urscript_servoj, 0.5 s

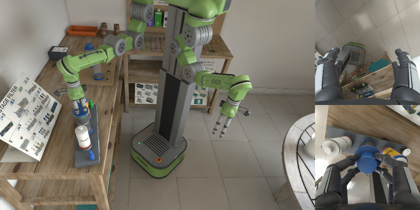R joints -12 31 57 13 45 -126 165, 632 -75 216, 0 0 -100, -31 -95 0, 32, tips 18 -25 146, 18 24 146, -18 24 146, -18 -24 146. L joints 73 -43 95 66 105 165 -136, 180 511 221, 0 0 -100, 98 20 0, 126, tips 18 74 147, 18 -74 147, -18 -74 147, -18 74 147. Torso joints 833. Base. Camera 947 687 965, -57 -46 -68, -68 73 8
servoj([-0.2158, 0.5464, 0.9884, 0.2292, 0.7784, -2.1963, 2.8776]) # right
rq_move(190) # right
set_thumb([0.018, -0.025, 0.146]) # right
set_index([0.018, 0.024, 0.146]) # right
set_middle([-0.018, 0.024, 0.146]) # right
set_ring([-0.018, -0.024, 0.146]) # right
servoj([1.2698, -0.7444, 1.6619, 1.1440, 1.8372, 2.8737, -2.3791]) # left
rq_move(0) # left
set_thumb([0.018, 0.074, 0.147]) # left
set_index([0.018, -0.074, 0.147]) # left
set_middle([-0.018, -0.074, 0.147]) # left
set_ring([-0.018, 0.074, 0.147]) # left
set_torso([0.833])
set_base([0.000, 0.000, 0.0000])

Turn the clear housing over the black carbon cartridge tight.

servoj([-0.2147, 0.5494, 0.9892, 0.2235, 0.7776, -2.1953, 2.8954]) # right
rq_move(161) # right
set_thumb([0.018, -0.032, 0.146]) # right
set_index([0.018, 0.031, 0.146]) # right
set_middle([-0.018, 0.030, 0.146]) # right
set_ring([-0.018, -0.033, 0.146]) # right
servoj([1.2686, -0.7444, 1.6622, 1.1438, 1.8366, 2.8740, -2.3786]) # left
set_base([0.000, 0.000, 0.0005])
